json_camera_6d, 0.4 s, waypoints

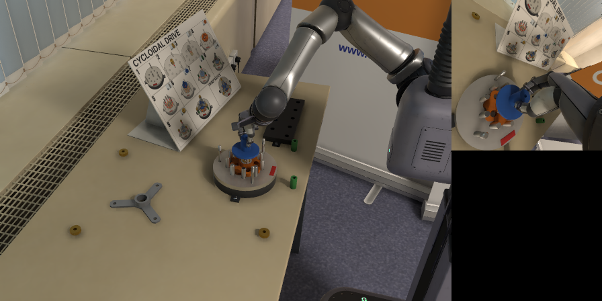R 55 -28 1305, -3 78 62, -32 -60 73, 18, tips 13 24 104, 20 56 105, 5 54 105, -8 36 47. Base. Camera 903, 0 -79 -61
{"arm": {"position": [0.055, -0.028, 1.305], "rotation": [-0.946, 0.179, -0.270, -0.323, -0.597, 0.734], "gripper": 0.018, "thumb": [0.013, 0.024, 0.104], "index": [0.020, 0.056, 0.105], "middle": [0.005, 0.054, 0.105], "ring": [-0.008, 0.036, 0.047]}, "base": [0.000, 0.000, 0.000]}

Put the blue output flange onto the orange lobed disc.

{"arm": {"position": [0.055, -0.014, 1.316], "rotation": [-0.947, 0.187, -0.259, -0.320, -0.592, 0.740], "gripper": 0.003, "thumb": [0.014, 0.036, 0.101], "index": [0.019, 0.049, 0.104], "middle": [0.005, 0.049, 0.103], "ring": [-0.008, 0.036, 0.047]}, "base": [0.000, 0.000, -0.001]}
